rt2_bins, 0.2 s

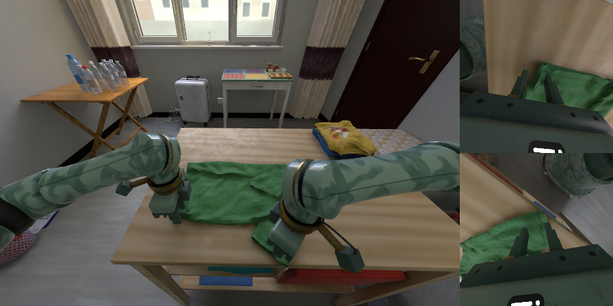R 379 -123 38, -1 0 -100, -74 67 0, 34. L 461 139 33, 0 0 -100, 100 0 0, 34. Base. Head 0 39. Camera 237 0 424, 78 0 -63, 0 -100 0

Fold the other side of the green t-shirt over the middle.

0 128 128 119 128 128 128 177 128 128 120 128 128 128 177 128 128 128 128 128
